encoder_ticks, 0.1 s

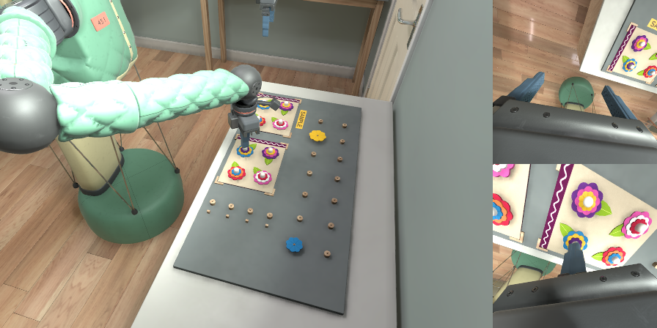R joints 107 55 -118 117 -89 73 27, 681 -276 52, 1 0 -100, 54 -84 0, 0. L joints 94 49 -84 118 -84 96 -111, 667 177 209, 0 0 -100, 0 -100 0, 110. Torso joints 581. Camera 839 -1006 739, -14 68 -72, 98 21 0
3260,2678,705,3382,1037,2875,2350,0,3116,2609,1092,3394,1093,3145,791,110,581

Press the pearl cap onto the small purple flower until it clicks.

3245,2674,699,3376,1027,2863,2351,0,3116,2608,1091,3391,1093,3145,789,110,581
